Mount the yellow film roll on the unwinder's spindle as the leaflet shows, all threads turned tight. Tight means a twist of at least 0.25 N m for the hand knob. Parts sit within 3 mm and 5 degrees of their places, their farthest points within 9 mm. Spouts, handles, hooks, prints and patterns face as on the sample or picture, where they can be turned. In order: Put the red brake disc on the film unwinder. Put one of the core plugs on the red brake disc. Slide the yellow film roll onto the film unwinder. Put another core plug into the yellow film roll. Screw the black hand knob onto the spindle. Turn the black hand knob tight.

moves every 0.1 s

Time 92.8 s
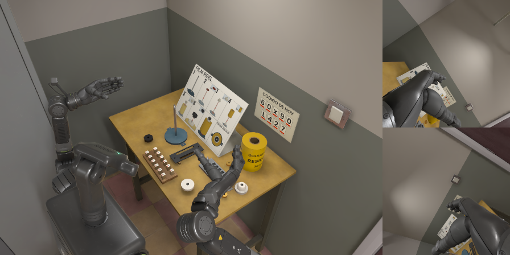C542 R515654396479483596596515524096t515488623i521606624m504606625r487607622l472604602e549717329 L420669493595484474474503404096t515512623i521394624m504394625r487393622l472396602e361756465

R500499499 L500499499
B502504494
B508515479
B515528461
R500500506 B521537447
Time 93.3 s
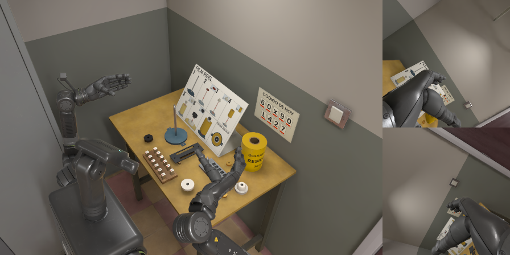C542 R516654395486482597597515516096t515488623i521606624m504606625r487607622l472604602e546717328 L429669499593484466467503406096t515512623i521394624m504394625r487393622l472396602e366756475

L500503508 B523540443
B522538446
B516528460
B508515479
B503508494
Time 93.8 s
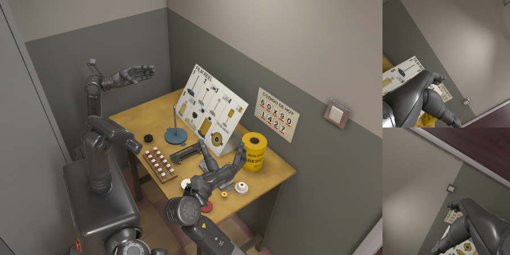C542 R518654401500483599599516502096t515488623i521606624m504606625r487607622l472604602e537717327 L447670516587484453453502412096t515512623i521394624m504394625r487393622l472396602e383755502

B504514500
B509529499
B513544498
B515553497
B516555497
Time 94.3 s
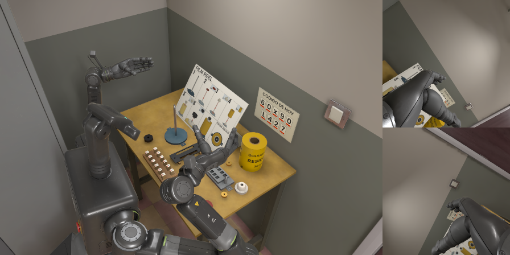C542 R513654420501483599599515502096t515488623i521606624m504606625r487607622l472604602e533717344 L443670536587483453453502412096t515512623i521394624m504394625r487393622l472396602e380756518

B515552497
B513544498
B509532498
B505518499
B504508503
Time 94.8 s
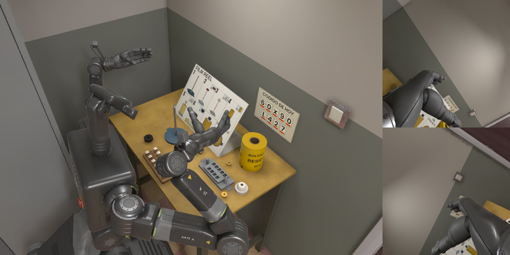C542 R510654438502483599599515501096t515488623i521606624m504606625r487607622l472604602e528718363 L441670554586483452452502412096t515512623i521394624m504394625r487393622l472396602e377755540

B511510513
B521522525
B531534536
B535540542
B536540543
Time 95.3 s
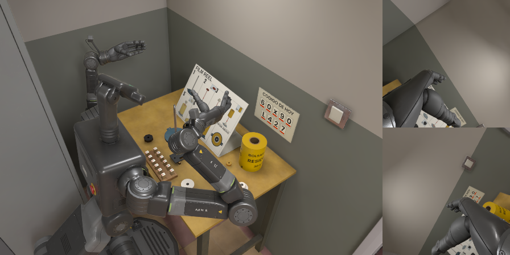C542 R513654468490483598598516512096t515488623i521606624m504606625r487607622l472604602e538717392 L431670576591483463462502407096t515512623i521394624m504394625r487393622l472396602e370756552

B531535537
B523525527
B511513514
hold
hold
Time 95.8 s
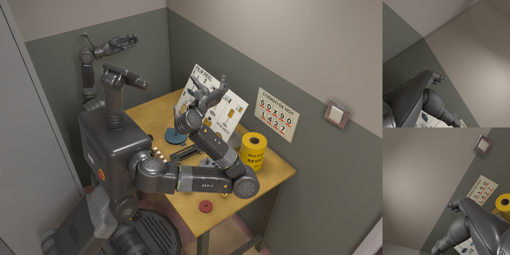C542 R512654485484483597597515519096t515488623i521606624m504606625r487607622l472604602e543717417 L423669587593484469469503405096t515512623i521394624m504394625r487393622l472396602e362755563

hold
hold
hold
hold
hold
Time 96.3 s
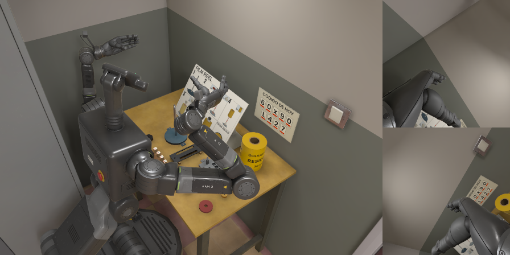C542 R512654486484483597597515519096t515488623i521606624m504606625r487607622l472604602e543717417 L423670588594484469469502405096t515512623i521394624m504394625r487393622l472396602e362756563

hold
R500498498 L500498498
R500495498e499497502 L500494498e499496499
R499489498e496493504 L499488498e499490498
R499482497e494489503 L499482498e498483497
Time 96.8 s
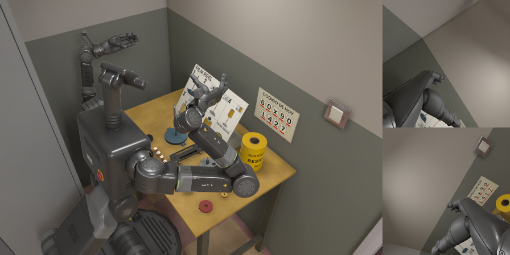C542 R511651485484483597597515519096t515488623i521606624m504606625r487607622l472604602e542715418 L422666587593483469469503405096t515512623i521394624m504394625r487393622l472396602e362753563

R498477498e493484502 L499477498e498479497
R499473498e493481502 L500473498e497474498
R500469499500500499500e493477504 L500468499501500500500e495470500
R501473499e493480502 L501472499e496473499
R501477500e494483501 L501477499500500500500e498477497
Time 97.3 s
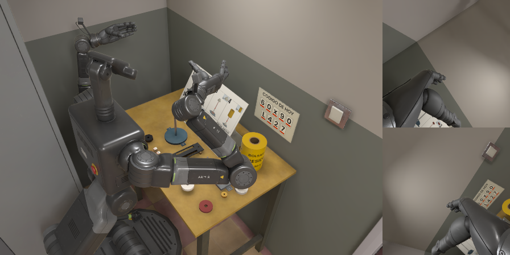C542 R511637485484483597597514519096t515488623i521606624m504606625r487607622l472604602e539705419 L422653587593484468468503405096t515512623i521394624m504394625r487393622l472396602e360740562

R502479499e494484500 L501478499e499479496
R502478499e494483500 L501477500e498478497
R501478499e495483501 L501477500e498478497
R501478499e495482502 L501478499e498478498
R502479500e495483501 L502479499e499479498
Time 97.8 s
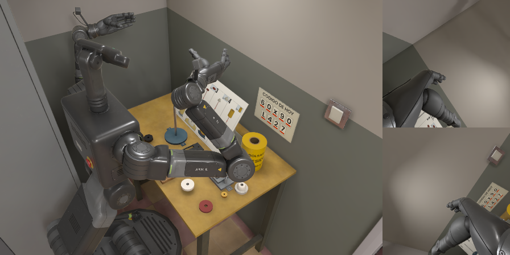C542 R511626485484483597597514519096t515488623i521606624m504606625r487607622l472604602e536696420 L422641587593483468468503405096t515512623i521394624m504394625r487393622l472396602e359728561

R502480500500500501500e495484501 L502480500e499480498
R502480500e495484502 L502479500e499479498
R502479499e496483503 L502479499e499479498
R502479499e496483503 L502479499e499479499
R501481499e496484504 L501480499e500479499
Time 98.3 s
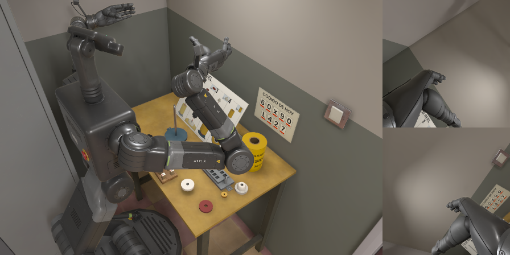C542 R512615485484483597597515519096t515488623i521606624m504606625r487607622l472604602e534687421 L423631587593483468468503405096t515512623i521394624m504394625r487393622l472396602e359717560

R501482500e496485504 L501480500e500480499
R501482500e496485505 L501481500e500481498
R502485499e495489505 L501485499e501484496
R501491499e496494506 L501490499e501490496
Re497499505 Le500495498
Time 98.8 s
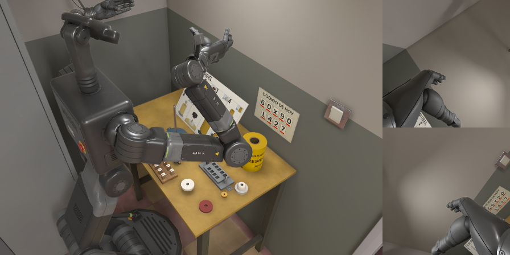C542 R512609485484483597597515519096t515488623i521606624m504606625r487607622l472604602e532681423 L423624587593483468468503405096t515512623i521394624m504394625r487393622l472396602e359709558

R501499499
hold
hold
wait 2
Ri499500500m500496500
Ri497500500m500476497r500484501l500495502
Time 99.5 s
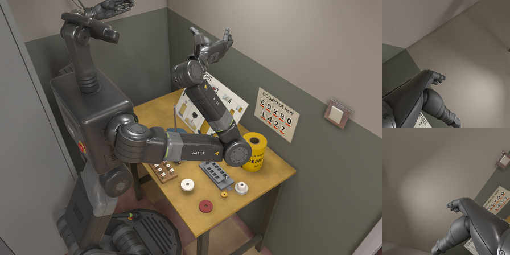C542 R512609485484483597597515519096t515488623i521606624m504604625r487606622l472604602e531682424 L423624587593483468468503405096t515512623i521394624m504394625r487393622l472396602e359709558

Ri496500500m501449480r500456492l502471507
Ri495500500m502445456r502438465l506442491
Rm502465456r503452448l507441463
Rm501487473r503478457l505466455
Rl501493468
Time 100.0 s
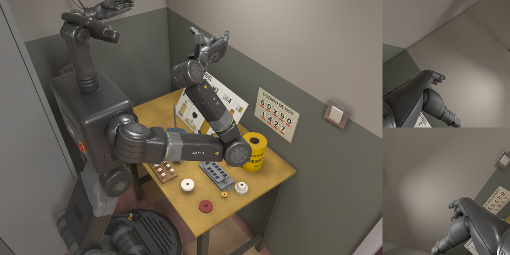C542 R512609485484483597597515519072t515488623i515605624m506544579r490540572l479538568e531681424 L423624587593483468468503405096t515512623i521394624m504394625r487393622l472396602e359709558

Rm500499495r500500495l500501489
Rr500500496l501500495
hold
Rl500500498 Li498500500m500512501r500507501l500501500
Rl500500499 Li496500500m500543488r500533498l502518507
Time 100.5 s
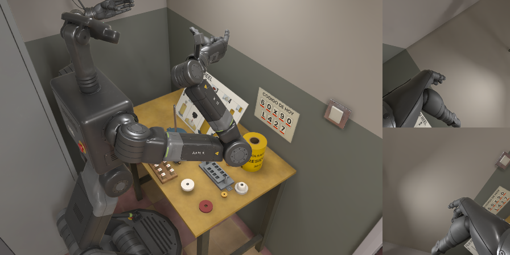C542 R512608485484483597597515519072t515488623i515605624m506544575r490540567l479539560e532681424 L423624587593483468468503405096t515512623i520394624m504401626r487398622l472397603e359709558

Li495500500m501559464r502562474l505549500
Lm502545454r502555453l507563475
Li498500500m502520465r503531452l505544455
Ll503517458
Lm501502493l500501479
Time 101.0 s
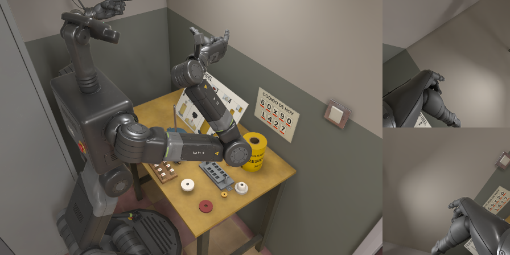C542 R512608485484483597597515519072t515488623i515605624m506544574r490540566l479539560e532681424 L423624587593483468468503405072t515512623i516395624m506456578r490460571l478462564e359709558

Lm500501495l501500496
Lr500500498l501500498
hold
Lr500500498l500499498
Lr500500498
hold
Lr500500498
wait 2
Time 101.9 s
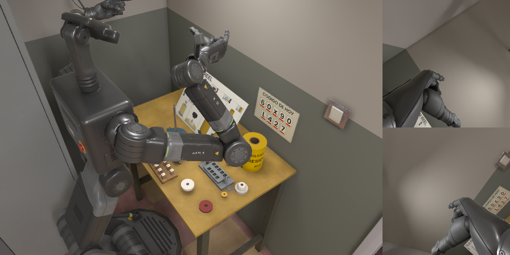C542 R512608485484483597597515519072t515488623i515605624m506544574r490540566l479539560e532681424 L423624587593483468468503405072t515512623i516395624m506457574r490460566l479461560e359709558

hold
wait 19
R508505496t500505502i500490502 L505507500499500501500t500495501i500504501
R517511494t500510502i500484502 L509515502500499502500t500490501i500510501
R528520491497500500500t500511501i500485501 L515526504501498506500t500488501i500511501
R536526488494501500500t500512500i500496500 L519533506501497509500t500487500i500513500
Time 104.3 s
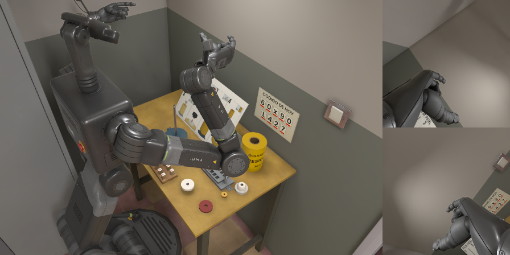C542 R519614483484486598597516518053t515498625i515589626m506544574r490540566l479539560e530688419 L427632589595489470470502405055t515501624i516406625m506457574r490460566l479461560e359712556

R540532485491501499500t500504500i500501500 L521538507501497513500t500487500i500513500
R540535484489501499500t500507501i500491500m500500499r500501499l500501499 L521539508502496515500t500496500i500505500
R538537484487500498500t500502500i500498500m501500500 L521539508502495516500t500485500i500515500m500500498r500499498l500500498
R535537484487500498500t500506500i500496500m500500499l500500499 L520537508501495516500t500498500i500502500m500499500r500499500l501500500
R533539484486501498500t500516499i501488500m500500497r499500497l500500498 L519535507502495517500t500488499i500511499m500500499r500500499l500500499
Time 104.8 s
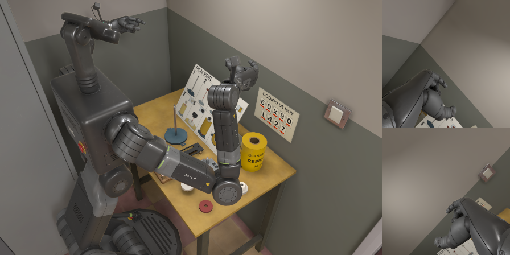C542 R537632476484504599598516515045t515505625i515587626m507544574r491541566l479539559e524701401 L436651593597511476477497403033t515487625i516421625m506457573r490460565l479461559e356714552

R530540484486501498500t500500499i500502500m499500500r500500501l500500501 L519535507502495517500t500502500i500496500m500500501r500500501l500500501
R527541483485501498500m500500501l500500501 L520534507502495517500m500500501
R525542483485501499500r500500502 L520534507502494517500
R522542483484501499500 L519533507502494518500
R519543483484501498500 L519534507502494518500
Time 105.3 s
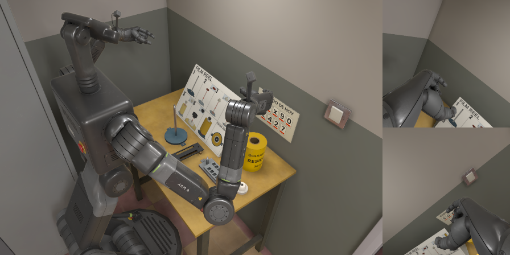C542 R552657467486533593598516509045t515506624i515588626m506544574r490540566l479539560e518706386 L447672598589544487488495401036t515488625i516418625m506456574r490460566l478461560e352709555

R515543483484501498500 L519533507502495517500
R512544484484501498500 L520534507501495517500
R509544484484501498500 L520534507501495517500
R506545484484501498500e485507484 L520535508502495517500
R502545483484501498500e484507483 L521536508502495516500
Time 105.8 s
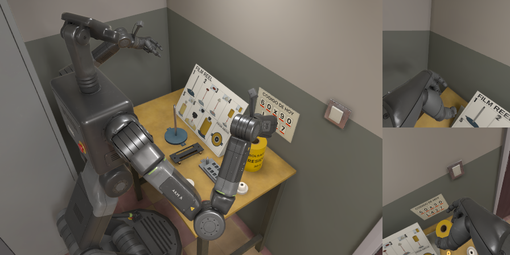C542 R557681458489558581599514503045t515505624i515589626m506544574r490540566l479539560e510709375 L457692602572569496498496400037t515488625i516417625m506456574r490460566l478461560e355700563

R499545484483501498500 L522538508502495516500
R496545484483501498500 L523540508502495516500
R493546484484501498500 L523541508502495515500
R489546484484501498500 L522539508501496513500
R486544485484500498500 L520535507501497510500
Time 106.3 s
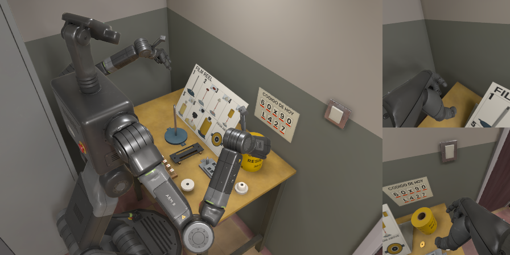C542 R554705449493579561599511498045t515505624i515589626m506544574r490540566l479539560e500712366 L467712607553585503507499400037t515488625i516417625m506456574r490460566l478461560e371704566

R482544485484500498500 L514525505501498506500
R480544485484501498500 L507515503
R477542485484501498500 L502507502
R474542486485501498500 L501503501
R471542487485500498500
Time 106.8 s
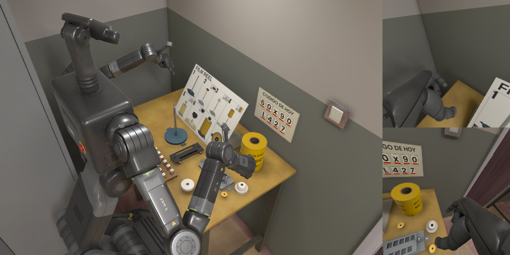C542 R544726441496592539600506495045t515505624i515589626m506544574r490540566l479539560e489714359 L470719608550587504508500400037t515488625i516417625m506456574r490460566l478461560e376707565

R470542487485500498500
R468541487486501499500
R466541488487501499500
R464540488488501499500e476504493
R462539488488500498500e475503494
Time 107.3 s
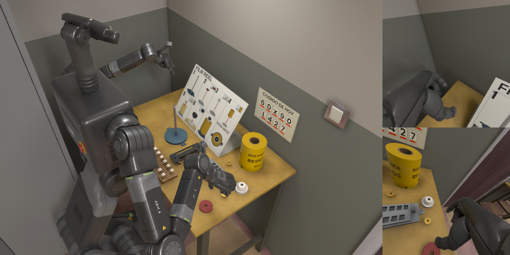C542 R525750433499599514600502492045t515505624i515589626m506544574r490540566l479539560e477716354 L470719608550587504508500400037t515488625i516417625m506456574r490460566l478461560e376707565

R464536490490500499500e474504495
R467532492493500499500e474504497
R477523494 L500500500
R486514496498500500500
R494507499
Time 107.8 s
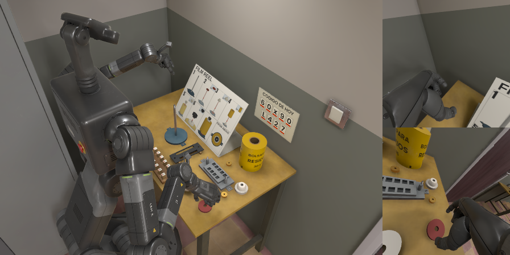C542 R513762429501600506600499492045t515505624i515589626m506544574r490540566l479539560e466718352 L470719608550587504508500400037t515488625i516417625m506456574r490460566l478461560e376707565

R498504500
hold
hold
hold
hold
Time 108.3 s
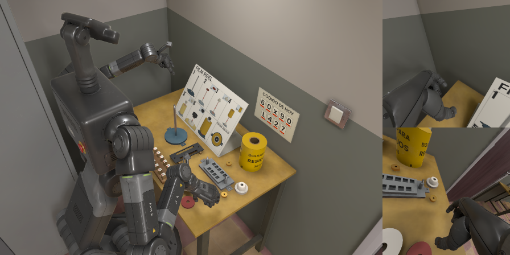C542 R512763429501600505600500492045t515505624i515589626m506544574r490540566l479539560e465718352 L470719608550587504508500400037t515488625i516417625m506456574r490460566l478461560e376707565

hold
R501499500
hold
R501499500
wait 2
R501499504500497500500
R501499507500494500500
R500498510500489500500
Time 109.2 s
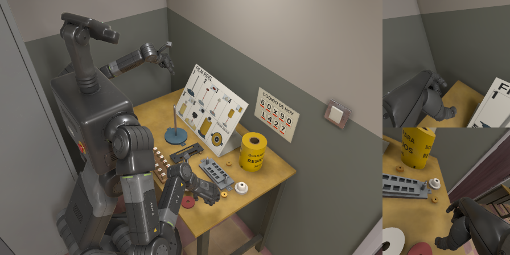C542 R512763431500600505600500498045t515505624i515589626m506544574r490540566l479539560e466718352 L470719608550587504508500400037t515488625i516417625m506456574r490460566l478461560e376707565

R499497512500485500500
R499497514500482500500
R499497513501481500500
R498497512501480501500e521483492
R496497512500480501500e522483493
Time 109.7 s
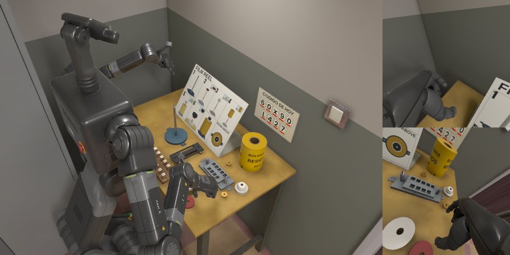C542 R511762438498600505595500530045t515505624i515589626m506544574r490540566l479539560e474712349 L470719608550587504508500400037t515488625i516417625m506456574r490460566l478461560e376707565

R496497511500481500500e521483495
R495496510500481500500
R493497509500481500500
R491496508501480500500
R490496505501480501500
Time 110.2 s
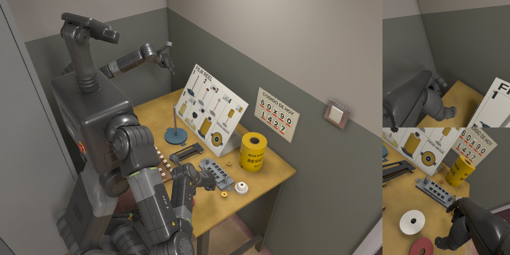C542 R507760442497600504579500561045t515505624i515589626m506544574r490540566l479539560e484703347 L470719608550587504508500400037t515488625i516417625m506456574r490460566l478461560e376707565

R488497501500480501500
R487498498500481500500
R485499494500482500500
R481501486500487500500
R478503480500492500500
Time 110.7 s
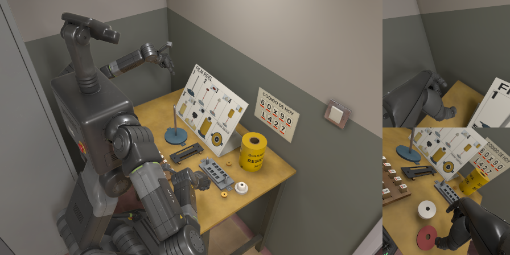C542 R499760438496600503558500581045t515505624i515589626m506544574r490540566l479539560e491689343 L470719608550587504508500400037t515488625i516417625m506456574r490460566l478461560e376707565

R482505483
R490506489500499501500
R496505495
R499503499
hold
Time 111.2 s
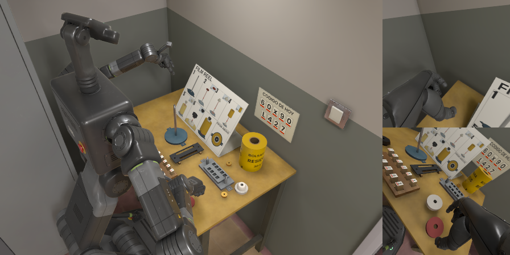C542 R495762434495600503557500582045t515505624i515589626m506544574r490540566l479539560e490684340 L470719608550587504508500400037t515488625i516417625m506456574r490460566l478461560e376707565

hold
hold
R499504500
R498509501500500499500
R496514502
R495518502
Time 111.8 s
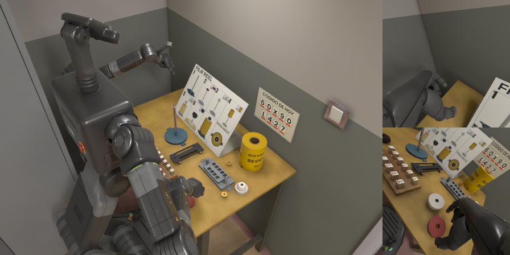C542 R494766435496600503557500582045t515505624i515589626m506544574r490540566l479539560e486688340 L470719608550587504508500400037t515488625i516417625m506456574r490460566l478461560e376707565

R497518501
R499515501
R499511501
R500507501
R500503500
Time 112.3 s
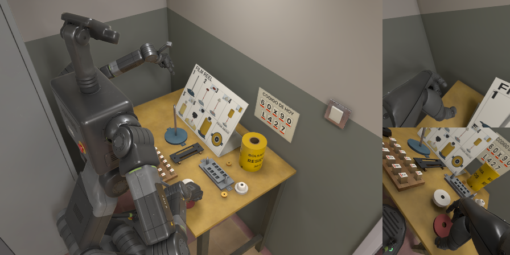C542 R493772435496600503557500582045t515505624i515588626m506544574r490540566l479539560e482694341 L470719608550587504508500400037t515488625i516417625m506456574r490460566l478461560e376707565

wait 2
Rt499499501
R500502499
R500501499499500501500t500504501i501499500
Rt500504500i500497500
R501501500t500502500i500496500
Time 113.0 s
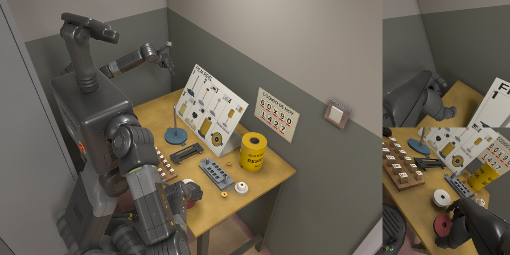C542 R493772435496600503557500582044t515507625i515589626m506544574r490540566l479539560e483694341 L470719608550587504508500400037t515488625i516417625m506456574r490460566l478461560e376707565

Rt500502500
Rt500503500i500496500
Ri500496500
Ri500495500
Rt500503500i500495500
Ri500495500
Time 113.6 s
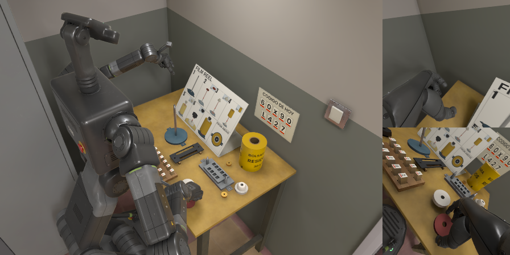C542 R493772436496600503556500583040t515509625i515584625m506544574r490540566l479539560e483694341 L470719608550587504508500400037t515488625i516417625m506456574r490460566l478461560e376707565

Rt500503500i500495500
Rt500503500i500495500
Rt500503500i500495500
Rt500503500i500495500
Rt500499500i500499500
Rt501504500i501495500r500500499
Rt501510499i501489499m500500497r500500497l500500497
Rt501515498i502485498l501500497
Rm500500497r500500497
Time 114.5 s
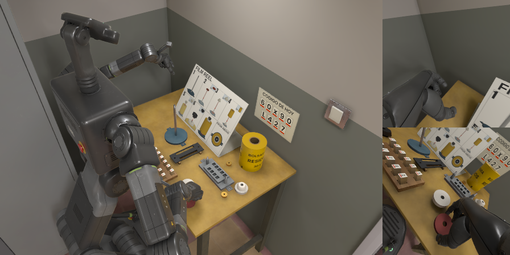C542 R493772436496600503556500583035t515512624i515580625m506544573r490540564l479539558e482694341 L470719608550587504508500400037t515488625i516417625m506456574r490460566l478461560e376707565

R500501500t500514499i501483498m500500497r500500497l501501498
Rm500500497l501500498
Rt500514499m500500497r500500497l500500498
R500502499t501515498m500500497r500500497l500500498
hold
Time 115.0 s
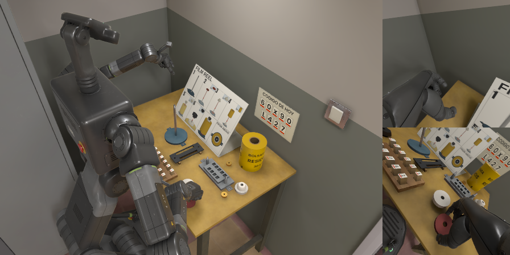C542 R493772436496600503556500583034t515512624i514579625m506544567r490540559l479540554e482695341 L470719608550587504508500400037t515488625i516417625m506456574r490460566l478461560e376707565

Ri502485498m500500497r500501497l500501498
hold
Rm500500497l500501498
hold
R501500499t501514498m500501498r499501499l500501499
R503494501t500513499i501487499
R508485505499499501500t500511499i501488499
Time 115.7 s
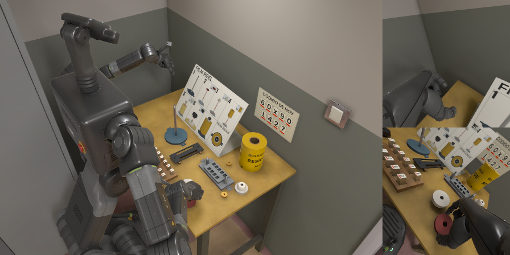C542 R494771436495600503557500582034t515512624i515579626m506545562r490542556l478542551e483694341 L470719608550587504508500400037t515488625i516417625m506456574r490460566l478461560e376707565

R518477514499498500500r500502499
R528473521500497500500t500510499i501489498
R535472528500496500500
R538472533500495500500
R537474536500495500500i501491499
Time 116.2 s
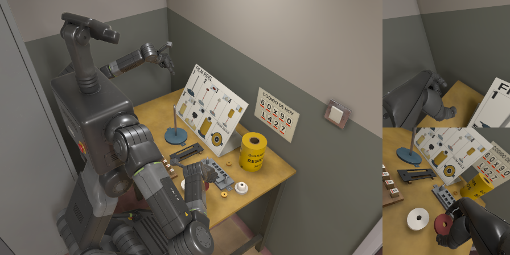C542 R509758449495600502551501586035t515512624i515579625m506545562r490543556l478542551e496694348 L470719608550587504508500400037t515488625i516417625m506456574r490460566l478461560e376707565

R535475538500495500500
R533475541500494500500t501510499
R530474543501494500500
R527474545501494500500
R523474546500493500500
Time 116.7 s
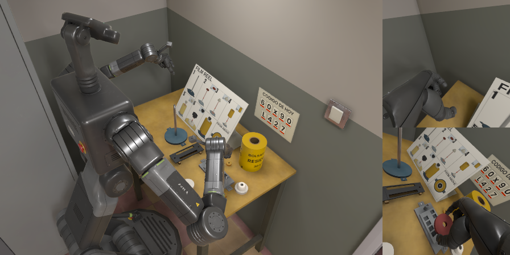C542 R525746470495600501542501591035t515512624i515579625m506545562r490543556l478542551e508705367 L470719608550587504508500400037t515488625i516417625m506456574r490460566l478461560e376707565

R518474548500493500500
R512474549501493500500
R504474550501493500500
R497474550500493499500
R488475549500494499500
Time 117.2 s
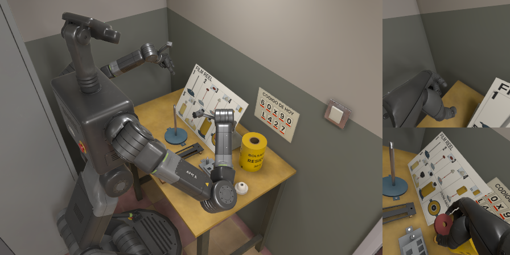C542 R529734494494600500531501595035t515512624i515579625m506545562r490543556l478542551e518709396 L471719609550587504508500400037t515488625i516417625m506456574r490460566l478461560e376707565

R480477547501494499500
R472478544501493500500
R467479541500493500500
R462481537500494500500
R458484534501494500500
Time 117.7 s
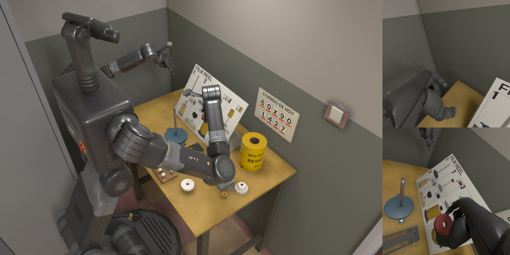C542 R512723518495600499518502598035t515512624i515579625m506545562r490543556l478542551e519708422 L470719609550587504508500400037t515488625i516417625m506456574r490460566l478461560e376707565

R455486530501494500500
R453487527501495500500
R450489524500495500500
R450491521500495500500
R452494517501496500500
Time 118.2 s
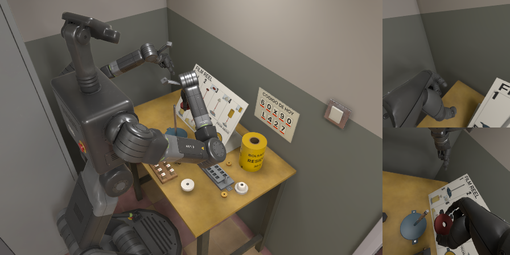C542 R487718532495600499509501600035t515512624i515579625m506545562r490543556l478542551e513707442 L470719609550587504508500400037t515488625i516417625m506456574r490460566l478461560e376707565

R458496513501498500500
R470498508
R482500504500499500500
R493501501
R497501499
